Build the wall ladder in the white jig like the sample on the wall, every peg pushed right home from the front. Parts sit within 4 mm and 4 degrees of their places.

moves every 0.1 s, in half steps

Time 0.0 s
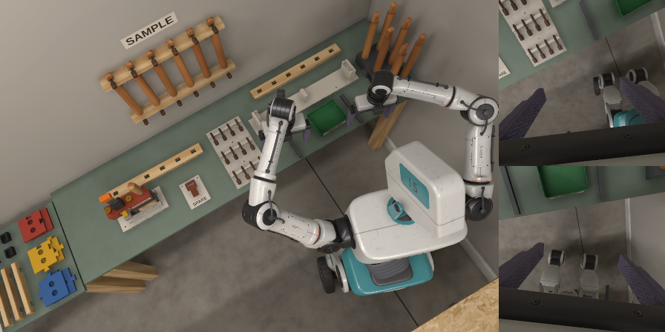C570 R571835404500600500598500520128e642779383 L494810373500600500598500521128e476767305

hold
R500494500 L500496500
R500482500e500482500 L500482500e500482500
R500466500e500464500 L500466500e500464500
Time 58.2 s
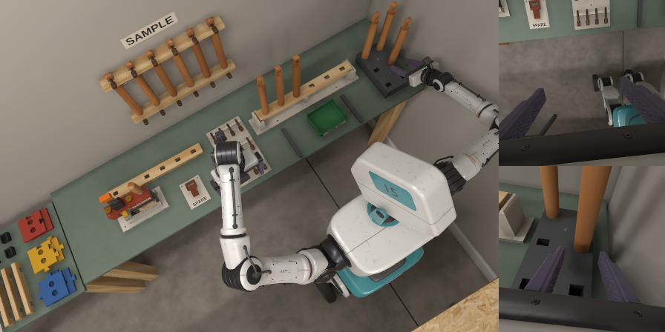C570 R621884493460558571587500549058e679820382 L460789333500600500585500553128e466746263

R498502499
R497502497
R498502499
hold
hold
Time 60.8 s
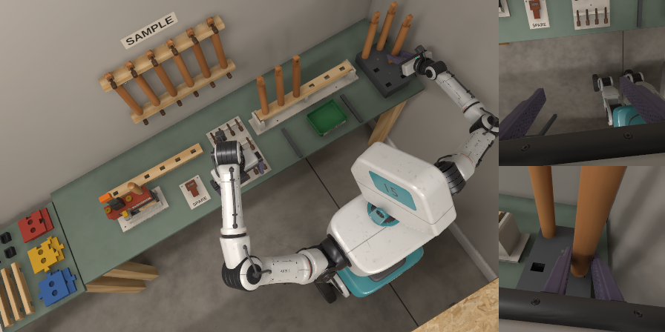C570 R615878504460558571587500549031e671829387 L460789333500600500585500553128e466746263

R483418495
R465422488
R443434480
R422448474
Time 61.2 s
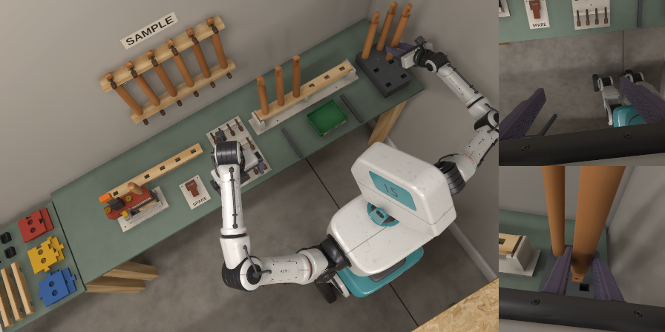C570 R608862502460558571587500549031e672824389 L460789333500600500585500553128e466746263

R407470469e476514519
R402488470e467524519
R400498468
R399500467
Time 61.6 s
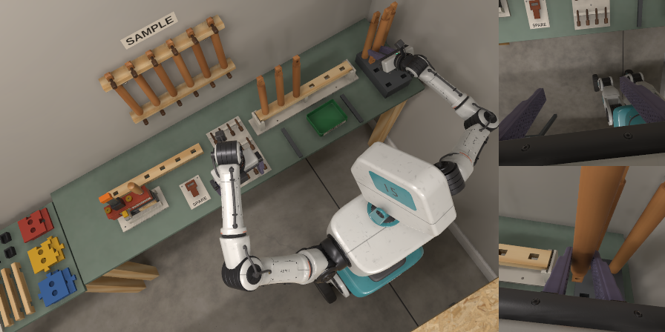C570 R589858496460558571587500549031e665830393 L460789333500600500585500553128e466746263

R400502466
R401500467
R401500467
R401500467
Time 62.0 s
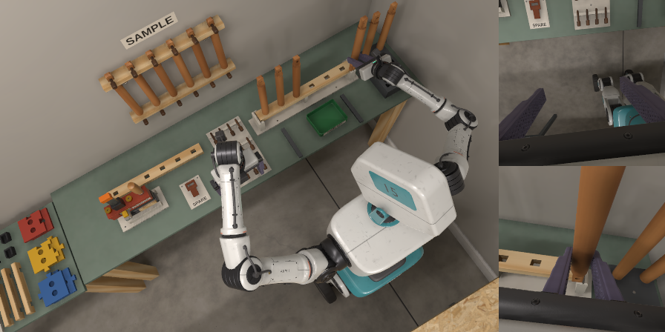C570 R565858488460558571587500549031e651838398 L460789333500600500585500553128e466746263

R401502467
R400500466
R400500466
R401500467
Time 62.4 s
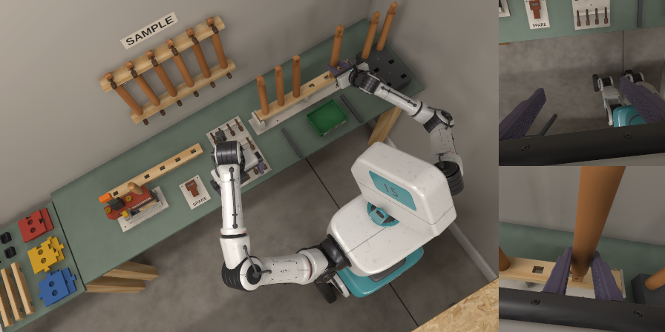C570 R543858481460558571587500549031e634844401 L460789333500600500585500553128e466746263

R407502469e424506508
R416500472
R438498480502498501500
R462500488
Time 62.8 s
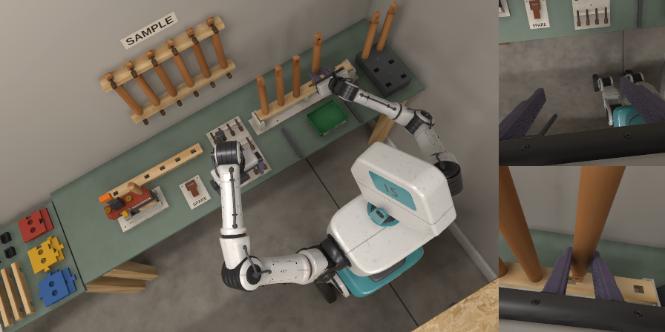C570 R525859475460557571587500549031e619845402 L459789333500600500585500553128e466746263

R484500494
hold
hold
hold
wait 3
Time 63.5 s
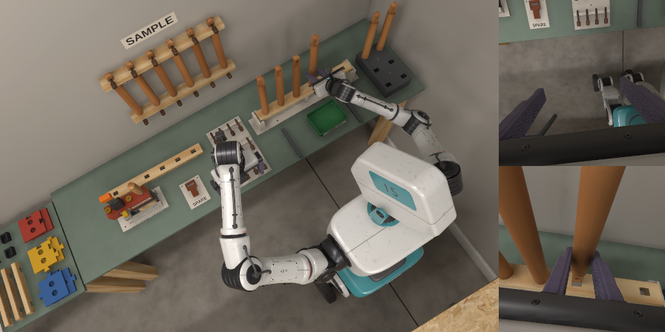C570 R523859474459557571587500550031e617845402 L460789333500600500585500553128e466746263

R503498500
hold
hold
hold
R500508500
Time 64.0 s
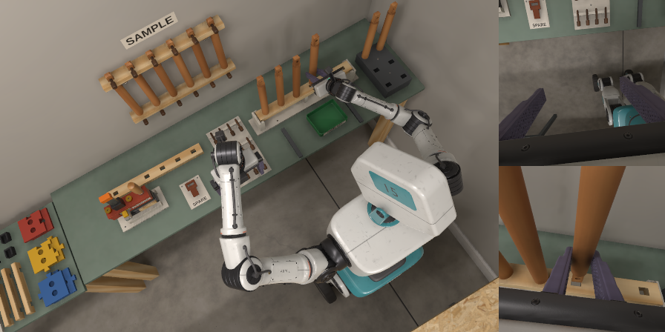C570 R523858474459557571587500550031e617845402 L460789333500600500585500553128e466746263

R500518497
R500522497
R498522499500500500500
R500524500
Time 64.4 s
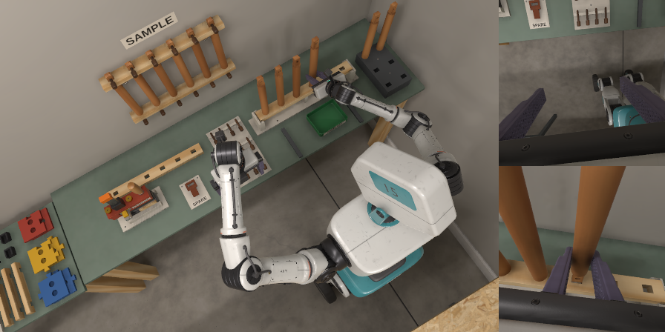C570 R523863474459557571587500550031e618847400 L460789333500600500585500553128e466746263

R500532500
R500540500
R501544498
R501538498
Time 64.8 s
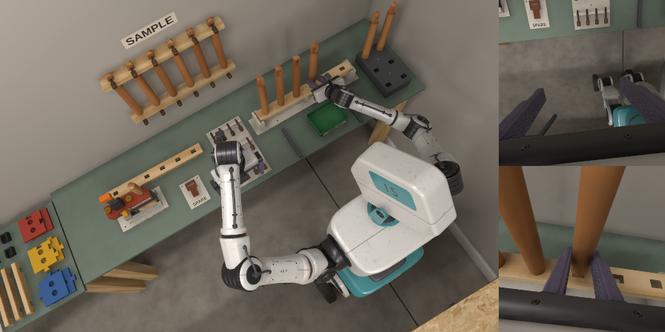C570 R523871474459557571587500550031e618850398 L460789333500600500585500553128e466746263

R501528498
R500514500498500499500
hold
hold
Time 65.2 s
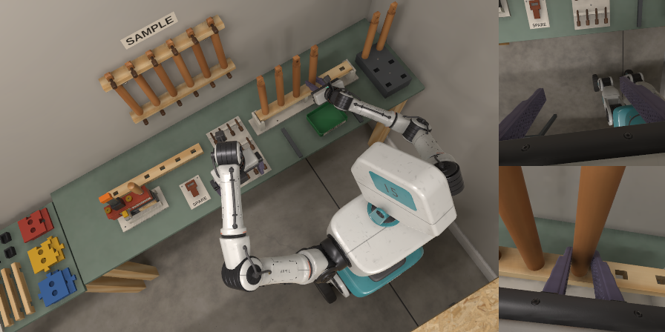C570 R523875474459557571587500549031e618851397 L460789333500600500585500553128e466746263

R501502498500500500515
hold
hold
hold
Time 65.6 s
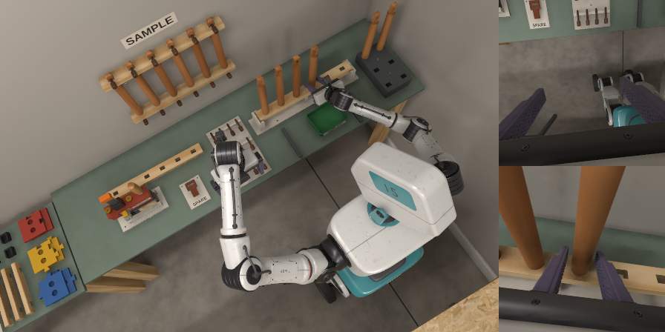C570 R523875474459557571587500549046e619851397 L460789333500600500585500553128e466746263

R501498498
R506496490
R517494478500500500512e523500501
R539492465
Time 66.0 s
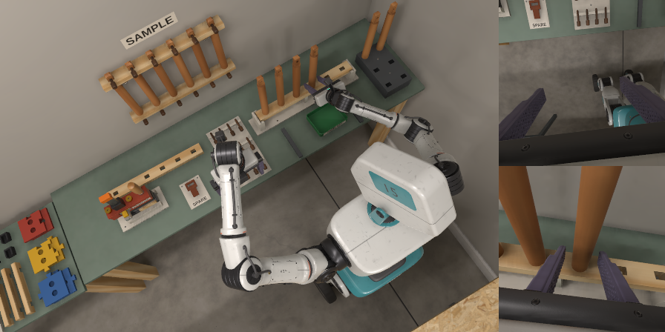C570 R525875471460557571587500549058e621851397 L460789333500600500585500553128e466746263

R560492462
R578500493
R589508532
R593510552
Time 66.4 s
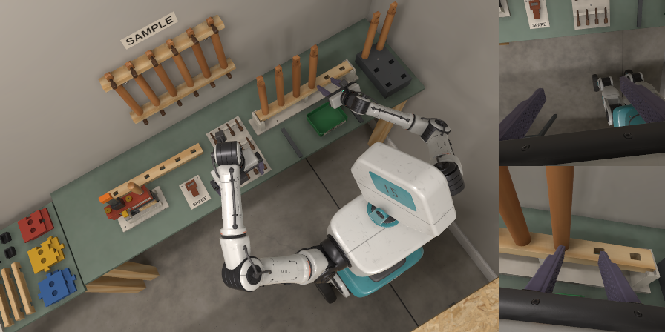C570 R541874470459557571587500549058e637851395 L460789333500600500585500553128e466746263

R591510553
R593510552e568464495
R593510552500502500500
R593510552
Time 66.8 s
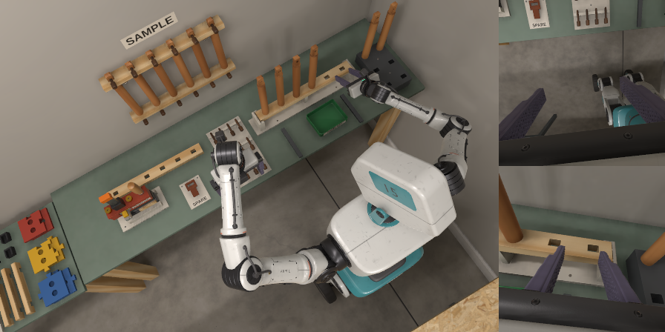C570 R561877482460557571587500549058e652844394 L460789333500600500585500553128e466746263

R593512552
R590512555
R586518557
R579522556
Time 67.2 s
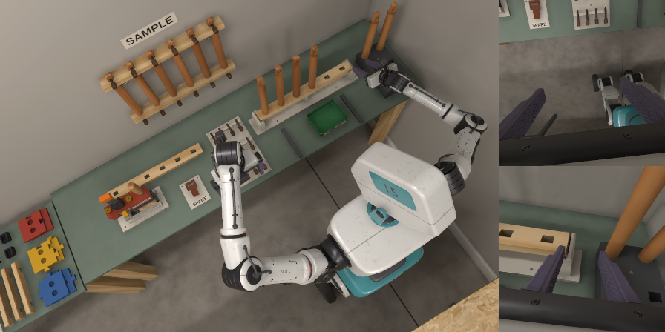C570 R581880493460557571587500549058e661837392 L460789333500600500585500553128e466746263

R569524555
R548518542
R529514525
R514506512
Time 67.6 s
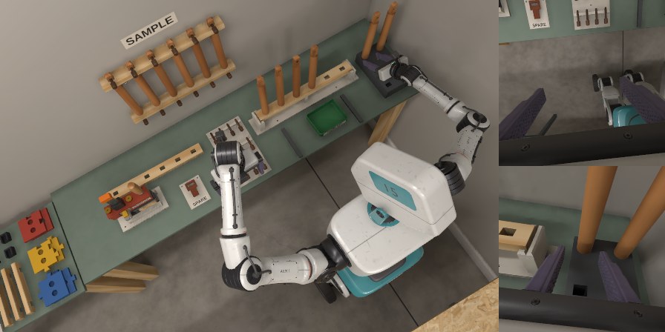C570 R592884503460557571587500549058e661835393 L460789333500600500585500553128e466746263

hold
hold
hold
hold
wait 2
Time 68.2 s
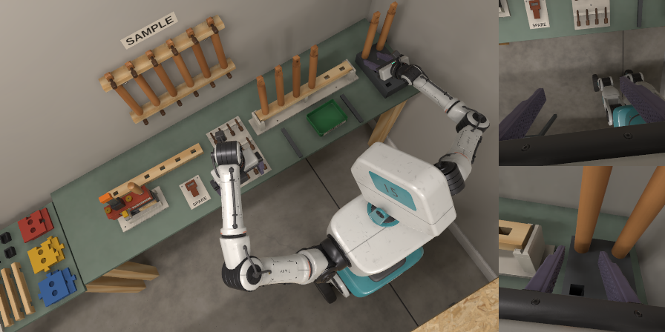C570 R593884503460557571587500549058e661835393 L460789333500600500585500553128e466746263

R498502499
hold
hold
hold
R494500513
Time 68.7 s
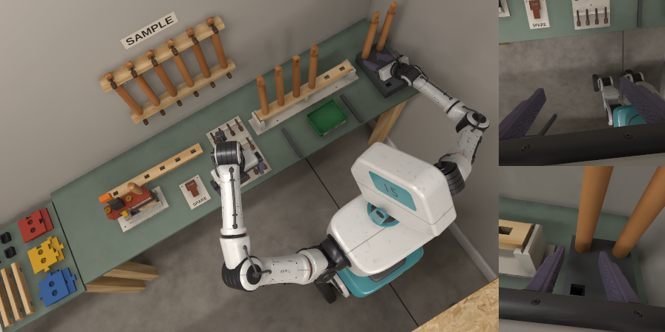C570 R593884503460557571587500549058e661835393 L460789333500600500585500553128e466746263

R486500525
R480500538
R477500544
R480498538
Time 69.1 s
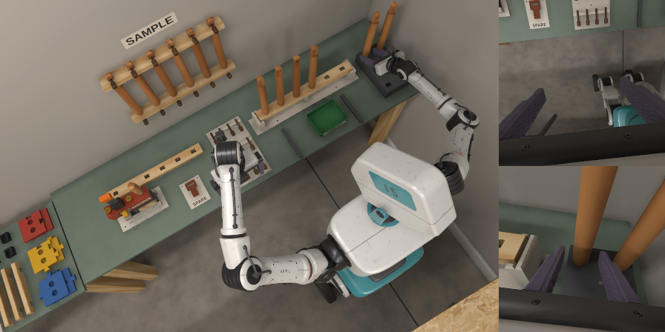C570 R589884510460557571587500549058e653837398 L460789333500600500585500553128e466746263

R483500528
R491500516
hold
hold
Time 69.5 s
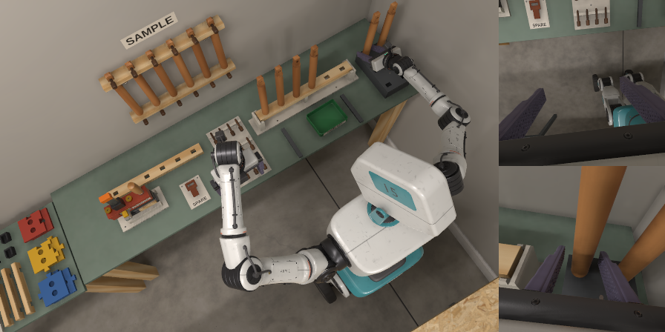C570 R586884514460558571587500549058e648837400 L460789333500600500585500553128e466746263

R501500498500500500460
R502500501500500500460
R502500501500500500460
R500500500500500500460
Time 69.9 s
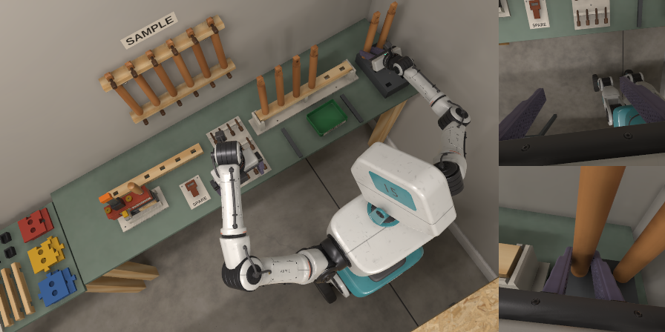C570 R587884514460558571587500549031e648837400 L460789333500600500585500553128e466746263

R498500499500500500469
hold
R500498500
R500484500
R500466500
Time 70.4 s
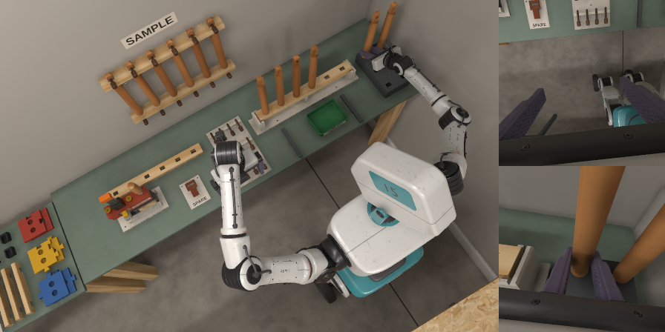C570 R586882514460558571587500549031e648837400 L460789333500600500585500553128e466746263

R502440501
R496422499
R481414489e515468508
R461420474
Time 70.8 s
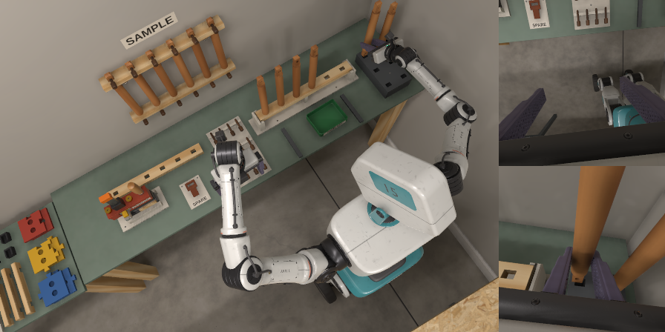C570 R584866513460558571587500549031e651831401 L460789333500600500585500553128e466746263

R441436461
R423454451
R413476445
R409494439
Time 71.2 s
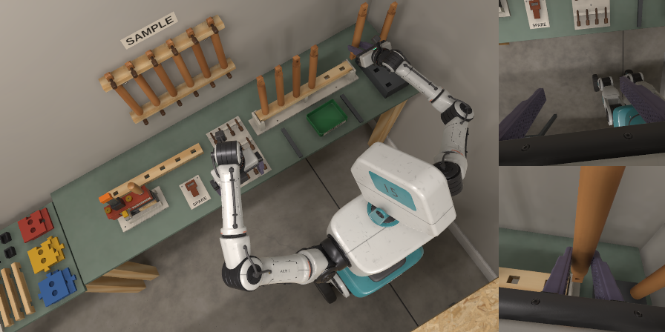C570 R567858502460558571587500549031e648831402 L460789333500600500585500553128e466746263

R408502438
R408504441
R411504444
R420502449500498500500e454512507
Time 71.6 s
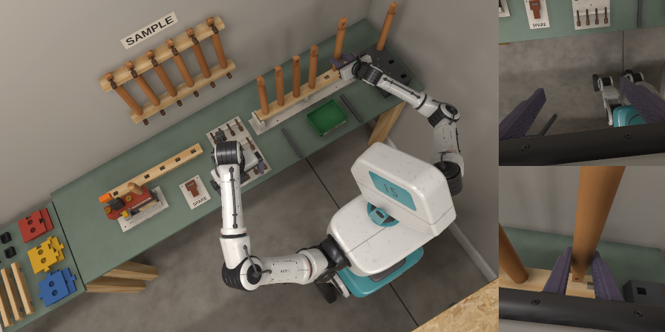C570 R547859489460558571587500549031e639836404 L460789333500600500585500553128e466746263

R442500460
R464500474
R484500488
R494498498
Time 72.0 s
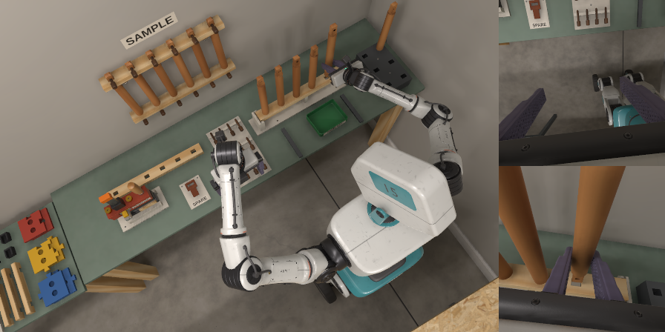C570 R540859484460558571587500549031e633837404 L460789333500600500585500553128e466746263

hold
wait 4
R503500500
hold
hold
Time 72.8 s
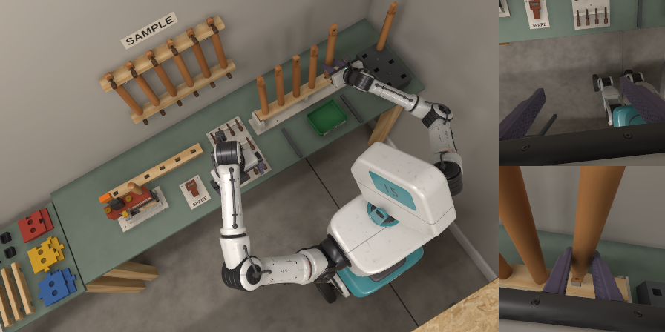C570 R540859484460558571587500550031e634837404 L460789333500600500585500553128e466746263

R500498500
hold
R500504500
R501516498
R500526497
R500528500
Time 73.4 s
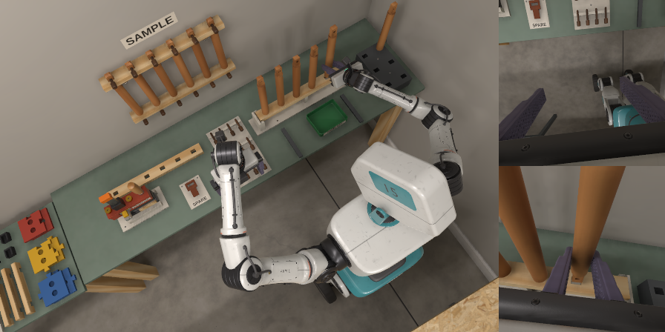C570 R541862484460558571587500550031e634839404 L460789333500600500585500553128e466746263

R500534500
R498546499
R500552497
R500544500
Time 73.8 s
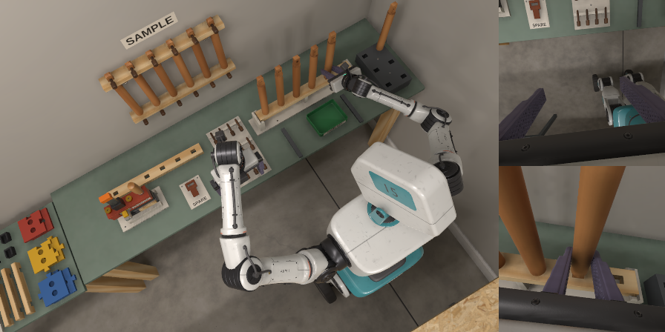C570 R540871484460558571587500550031e634842402 L460789333500600500585500553128e466746263

R500528500
R501512498500502500500
hold
hold
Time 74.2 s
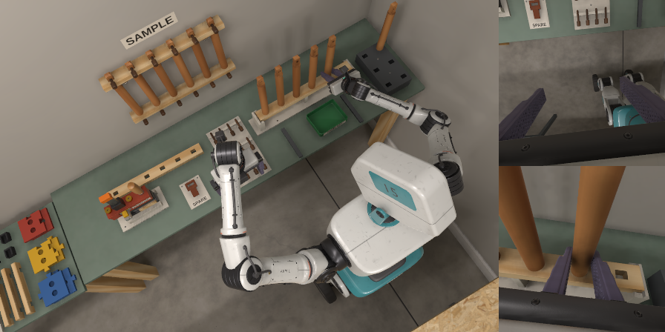C570 R540875484460557571587500549031e634844401 L460789333500600500585500553128e466746263

R500500500
R500500500500500500515
hold
hold
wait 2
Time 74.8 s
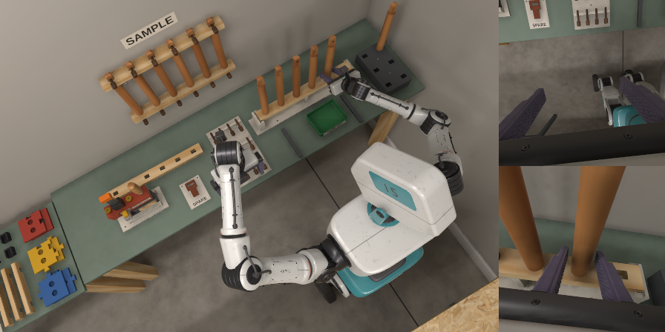C570 R540875484460557571587500549046e634844401 L460789333500600500585500553128e466746263

hold
R502500494
R510496482
R526494470500500500512
R550494458e563486489
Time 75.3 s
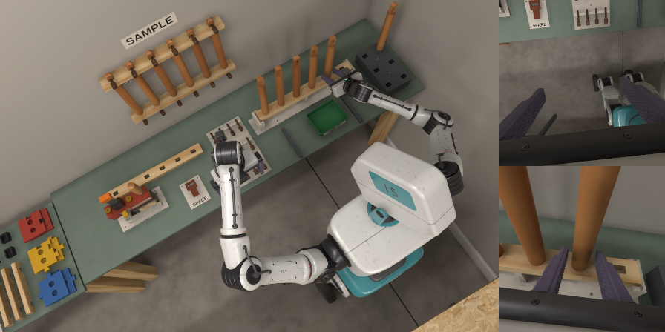C570 R543874480460557571587500549046e638844399 L460789333500600500585500553128e466746263

R569498476e577478485
R585508516
R589514544
R593514552
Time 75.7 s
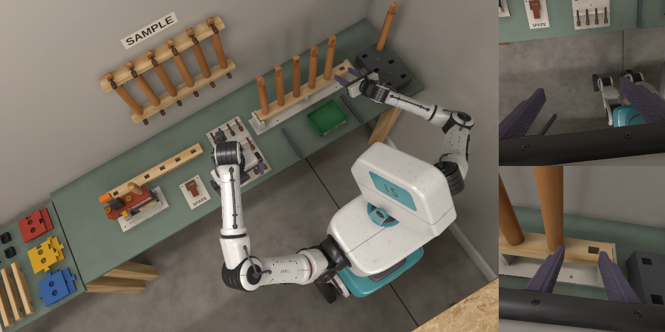C570 R560875482460557571587500549058e653839396 L460789333500600500585500553128e466746263

R593514552
R591514553
R590516555
R587516555
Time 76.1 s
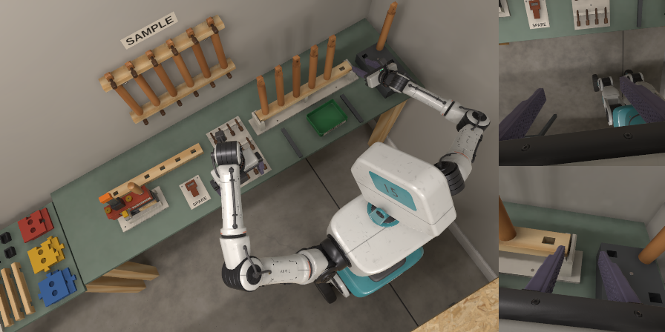C570 R581879493460557571587500549058e662832394 L460789333500600500585500553128e466746263

R586514557
R587514558
R586516557
R580514554
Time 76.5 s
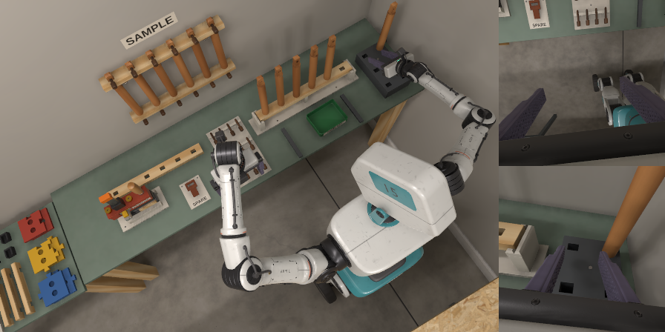C570 R597882504460557571587500549058e664828394 L460789333500600500585500553128e466746263

R565512544
R543508530501500498500
R521504516
R506502505
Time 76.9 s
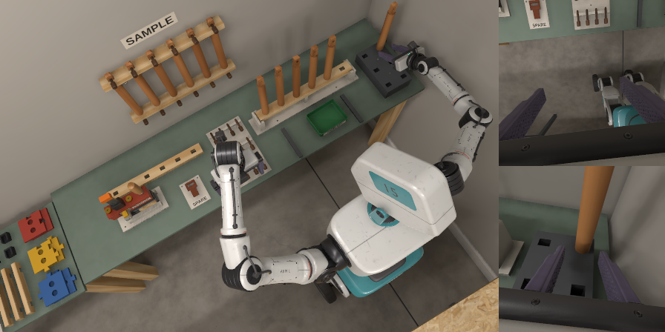C570 R610884513460557572587500549058e662829395 L460789333500600500585500553128e466746263

R502500501
hold
hold
R494500510
R486502525
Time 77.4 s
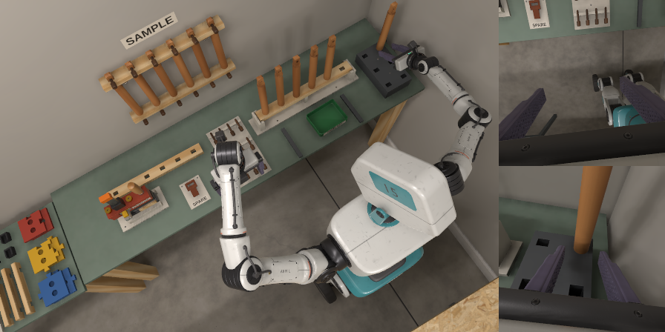C570 R610884514460557572587499549058e661830396 L460789333500600500585500553128e466746263

R480502538
R476502543
R477502538
R483502528
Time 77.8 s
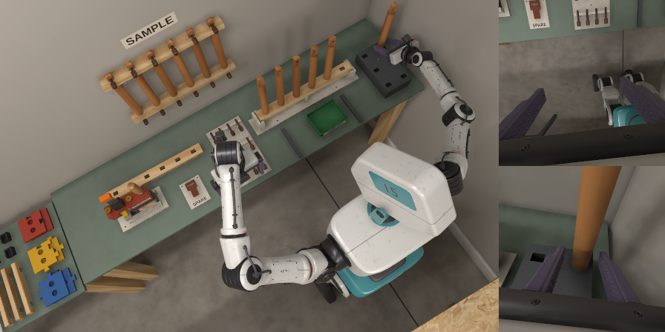C570 R605884521460557571587500549058e648833402 L460789333500600500585500553128e466746263

R492502515500500500500
R498500506
hold
R500500500500500500460
